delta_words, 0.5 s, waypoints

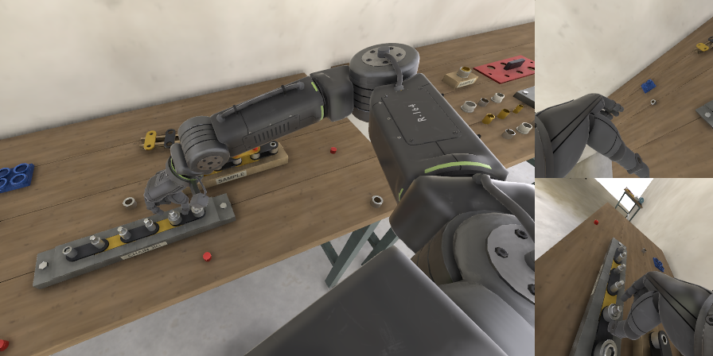R -198 462 281, -1 100 1, -100 -1 -5, 24, tips 13 15 105, 13 64 106, 5 38 58, -8 34 51, -18 33 46. L -565 224 61, 0 100 0, 54 0 -84, 81, tips 13 10 103, 18 -89 104, 3 -90 105, -11 -90 102, -24 -88 86. Base. Head -33 51. Camera 526, 0 78 62, 100 0 0

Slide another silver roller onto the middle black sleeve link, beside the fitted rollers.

R right 159 up 30 away 47 tipnear 1 ccw 4 close 1t500500500i500499500m500499504r500500503l501500502 L right 1 B500500500
